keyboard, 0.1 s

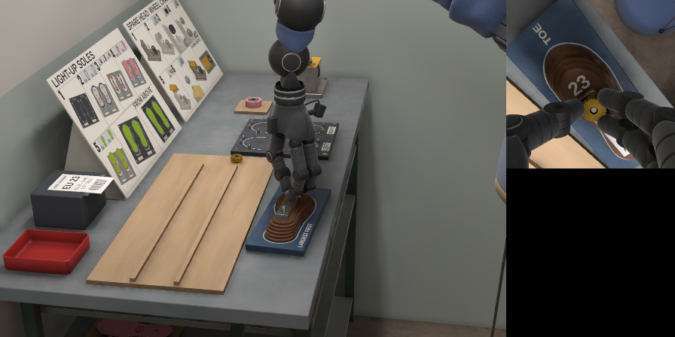R 58 715 1519, 1 100 -1, 55 -1 -84, 13, tips 0 -18 175, 15 17 177, -15 18 177. Camera 789, -1 41 91, 100 3 0

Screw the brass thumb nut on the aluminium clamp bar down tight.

> d1 s1 q1 x13 thumb 0 -9 4 index 0 5 2 middle 0 9 3
